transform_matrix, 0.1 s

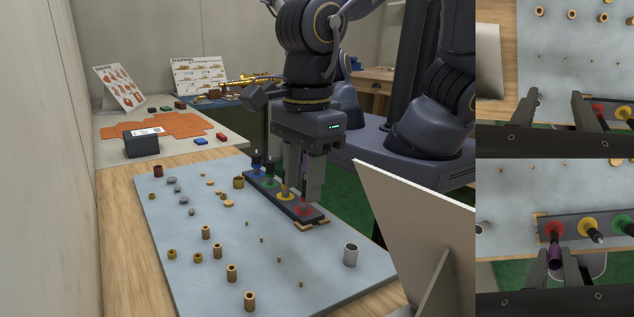R 402 136 951, 0 0 -100, 1 -100 0, 17. L 502 253 967, 0 0 -100, 0 -100 0, 43. Base. Camera 756 577 1174, -39 -85 -37, -90 43 -3
right matrix: 1.000 0.007 -0.003 0.402 0.007 -1.000 -0.003 0.136 -0.004 0.003 -1.000 0.951; gripper: 0.017
left matrix: 1.000 0.004 -0.004 0.502 0.004 -1.000 0.000 0.253 -0.004 0.000 -1.000 0.967; gripper: 0.043
base: 0.000 0.000 0.000

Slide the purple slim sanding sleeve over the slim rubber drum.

right matrix: 1.000 0.007 -0.003 0.402 0.007 -1.000 -0.002 0.136 -0.003 0.002 -1.000 0.938; gripper: 0.013
left matrix: 1.000 0.003 -0.004 0.503 0.003 -1.000 0.002 0.253 -0.004 -0.002 -1.000 0.967
